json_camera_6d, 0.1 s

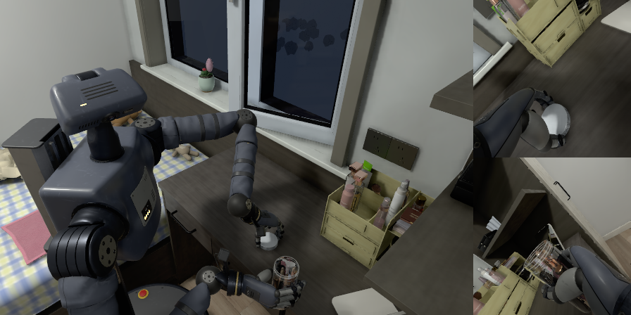R 150 317 845, 85 -21 49, 53 46 -71, 35, tips 15 22 125, 20 82 127, 4 63 125, -13 75 121, -27 82 109. L 109 286 1096, 0 82 57, -89 26 -37, 59, tips 16 -10 125, 24 -84 125, 5 -84 125, -9 -40 59, -21 -40 53. Base. Camera 880, 0 -82 -57
{"right": {"position": [0.150, 0.317, 0.845], "rotation": [0.071, -0.861, -0.504, 0.526, 0.461, -0.715], "gripper": 0.035, "thumb": [0.015, 0.022, 0.125], "index": [0.020, 0.082, 0.127], "middle": [0.004, 0.063, 0.125], "ring": [-0.013, 0.075, 0.121], "little": [-0.027, 0.082, 0.109]}, "left": {"position": [0.109, 0.286, 1.096], "rotation": [0.449, 0.510, -0.734, -0.894, 0.258, -0.367], "gripper": 0.059, "thumb": [0.016, -0.010, 0.125], "index": [0.024, -0.084, 0.125], "middle": [0.005, -0.084, 0.125], "ring": [-0.009, -0.040, 0.059], "little": [-0.021, -0.040, 0.053]}, "base": [0.000, 0.000, 0.000]}

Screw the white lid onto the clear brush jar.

{"right": {"position": [0.149, 0.317, 0.845], "rotation": [0.072, -0.861, -0.503, 0.526, 0.461, -0.715], "gripper": 0.021, "thumb": [0.014, 0.054, 0.117], "index": [0.021, 0.072, 0.127], "middle": [0.005, 0.053, 0.121], "ring": [-0.013, 0.079, 0.121], "little": [-0.027, 0.075, 0.110]}, "left": {"position": [0.109, 0.276, 1.089], "rotation": [0.449, 0.509, -0.734, -0.894, 0.258, -0.367], "gripper": 0.045, "thumb": [0.021, -0.063, 0.106], "index": [0.021, -0.054, 0.120], "middle": [0.005, -0.056, 0.117], "ring": [-0.010, -0.041, 0.058], "little": [-0.021, -0.041, 0.052]}, "base": [0.000, 0.000, 0.000]}
